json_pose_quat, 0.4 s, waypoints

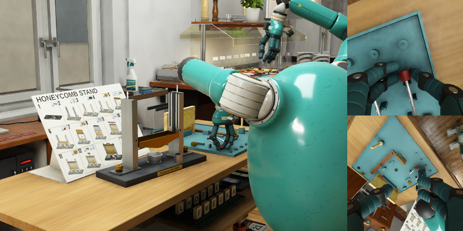R 428 -320 366, 26 15 -95, -90 40 -18, 38, tips 0 -28 145, 12 27 147, -12 27 147. L 462 -124 25, 0 0 -100, 12 99 0, 17, tips 0 17 146, 12 -17 146, -12 -17 147. Base. Camera -729 1108 480, 76 -63 -19, -64 -77 0
{"right": {"position": [0.428, -0.320, 0.366], "rotation": [0.154, -0.546, 0.823, -0.010], "gripper": 0.038, "thumb": [0.000, -0.028, 0.145], "index": [0.012, 0.027, 0.147], "middle": [-0.012, 0.027, 0.147]}, "left": {"position": [0.462, -0.124, 0.025], "rotation": [0.000, -0.058, -0.998, -0.001], "gripper": 0.017, "thumb": [0.000, 0.017, 0.146], "index": [0.012, -0.017, 0.146], "middle": [-0.012, -0.017, 0.147]}, "base": [0.000, 0.000, 0.000]}

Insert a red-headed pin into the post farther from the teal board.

{"right": {"middle": [-0.012, 0.028, 0.147]}, "left": {"gripper": 0.000, "thumb": [0.000, 0.011, 0.144], "index": [0.012, -0.013, 0.146], "middle": [-0.012, -0.011, 0.146]}}
